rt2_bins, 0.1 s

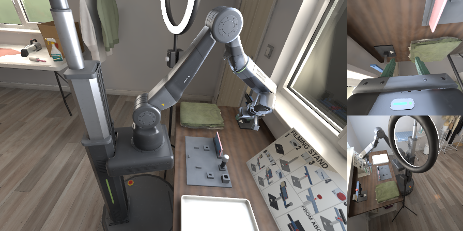R 590 41 207, 15 58 -80, -97 23 -1, 54. Base. Camera 32 -608 743, 19 79 -59, 98 -19 6

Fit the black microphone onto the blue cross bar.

0 117 113 124 128 128 128 129 128 128 128
